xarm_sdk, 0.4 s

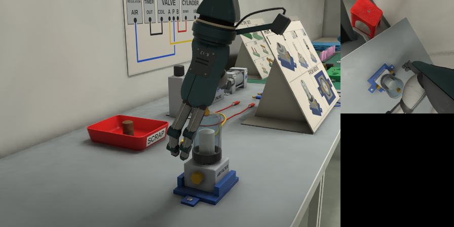R 332 99 125, 34 -49 -80, -5 84 -54, 96, tips 15 -36 106, 21 129 107, 4 130 108. Camera -24 538 297, 69 -68 -27, -71 -70 -3
arm.set_servo_cartesian([332.4, 98.6, 125.1, -146.2, 14.8, -166.6])
arm.set_gripper_position(850)
arm.move_thumb(15.4, -36.3, 106.4)
arm.move_index(20.8, 129.4, 107.3)
arm.move_middle(4.3, 130.1, 108.4)

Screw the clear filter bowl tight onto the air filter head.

arm.set_servo_cartesian([338.6, 100.0, 125.6, -141.1, 2.1, -114.6])
arm.move_thumb(15.7, -35.8, 107.1)
arm.move_index(21.0, 128.9, 107.5)
arm.move_middle(4.3, 130.2, 108.4)
